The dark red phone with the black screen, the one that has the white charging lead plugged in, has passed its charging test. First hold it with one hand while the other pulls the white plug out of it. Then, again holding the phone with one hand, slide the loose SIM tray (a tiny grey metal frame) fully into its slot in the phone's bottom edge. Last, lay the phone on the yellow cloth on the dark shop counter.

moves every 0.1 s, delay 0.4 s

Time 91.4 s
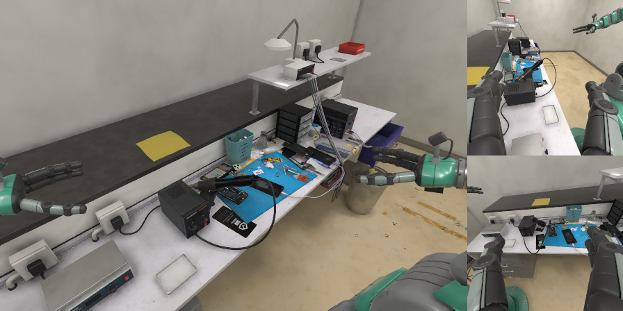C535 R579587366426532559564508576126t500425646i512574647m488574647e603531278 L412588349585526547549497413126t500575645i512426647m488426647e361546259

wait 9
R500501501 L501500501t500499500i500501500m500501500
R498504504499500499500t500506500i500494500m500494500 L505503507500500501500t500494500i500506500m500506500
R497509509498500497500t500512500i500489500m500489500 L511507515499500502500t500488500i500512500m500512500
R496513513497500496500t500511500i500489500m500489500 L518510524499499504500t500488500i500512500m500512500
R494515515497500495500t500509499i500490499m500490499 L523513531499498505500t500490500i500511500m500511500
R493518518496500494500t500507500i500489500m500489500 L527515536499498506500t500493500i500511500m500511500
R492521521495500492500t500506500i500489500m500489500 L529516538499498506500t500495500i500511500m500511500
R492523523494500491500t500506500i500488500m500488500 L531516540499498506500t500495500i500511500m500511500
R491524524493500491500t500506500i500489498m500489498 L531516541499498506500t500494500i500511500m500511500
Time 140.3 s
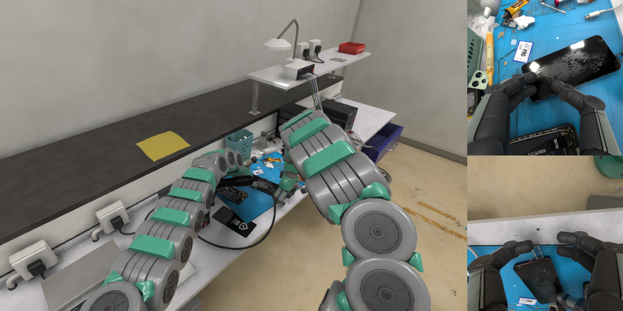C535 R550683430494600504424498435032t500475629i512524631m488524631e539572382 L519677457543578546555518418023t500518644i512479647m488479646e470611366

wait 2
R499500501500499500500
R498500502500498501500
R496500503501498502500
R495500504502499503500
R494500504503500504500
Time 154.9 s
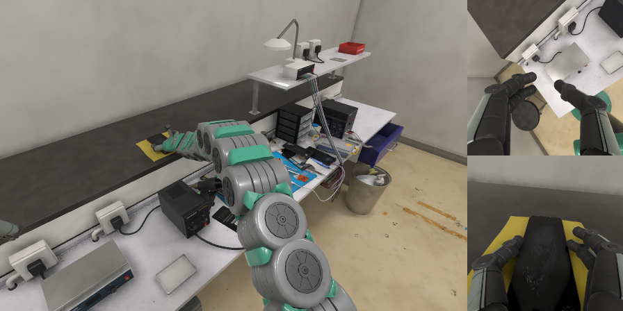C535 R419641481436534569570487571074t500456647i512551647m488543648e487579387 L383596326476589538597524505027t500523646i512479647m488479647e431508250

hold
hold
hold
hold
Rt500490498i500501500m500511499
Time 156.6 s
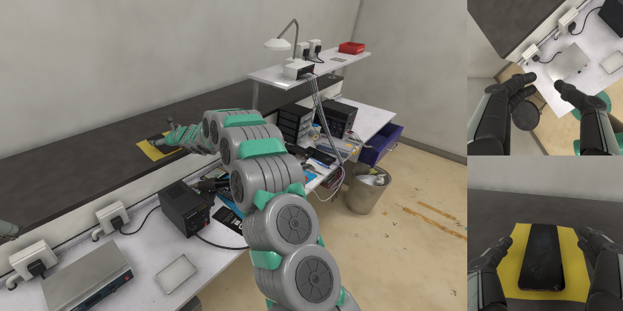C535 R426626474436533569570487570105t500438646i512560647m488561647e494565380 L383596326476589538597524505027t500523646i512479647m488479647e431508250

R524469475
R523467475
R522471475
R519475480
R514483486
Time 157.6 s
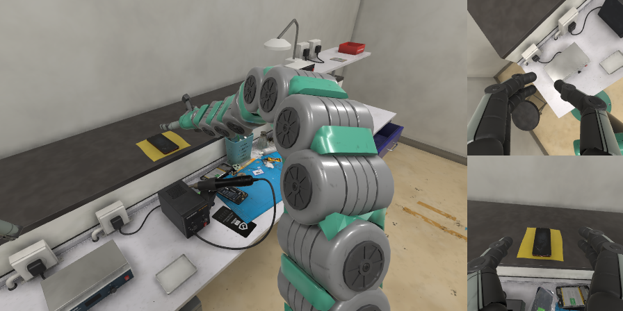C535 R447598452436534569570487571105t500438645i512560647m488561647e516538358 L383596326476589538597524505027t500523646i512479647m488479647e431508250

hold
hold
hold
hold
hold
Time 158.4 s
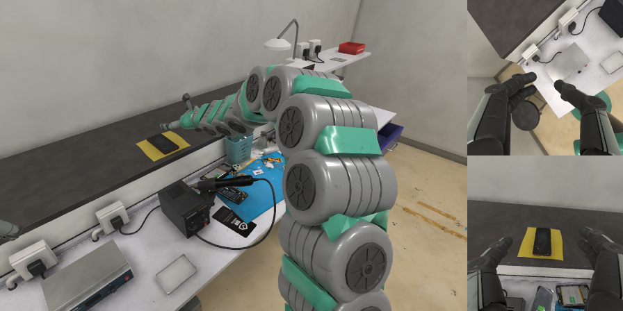C535 R447598452436534569570487571105t500438645i512560647m488561647e516538358 L383596326476589538597524505027t500523646i512479647m488479647e431508250

done
